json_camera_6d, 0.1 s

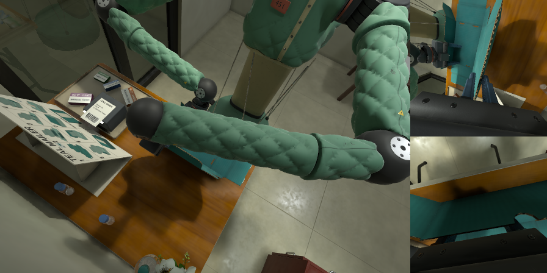R -65 -26 904, -32 71 62, 86 50 -13, 80. L -113 14 628, 2 24 97, -53 82 -19, 16. Base. Camera 1565, 12 -45 -89
{"right": {"position": [-0.065, -0.026, 0.904], "rotation": [0.403, -0.492, 0.771, 0.858, 0.496, -0.132], "gripper": 0.080}, "left": {"position": [-0.113, 0.014, 0.628], "rotation": [0.846, 0.513, -0.146, -0.533, 0.825, -0.190], "gripper": 0.016}, "base": [0.000, 0.000, 0.000]}

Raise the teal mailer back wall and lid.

{"right": {"position": [-0.067, -0.022, 0.912], "rotation": [0.405, -0.498, 0.766, 0.858, 0.497, -0.131], "gripper": 0.080}, "left": {"position": [-0.114, 0.014, 0.629], "rotation": [0.846, 0.513, -0.142, -0.532, 0.826, -0.185], "gripper": 0.014}, "base": [0.000, 0.000, 0.000]}
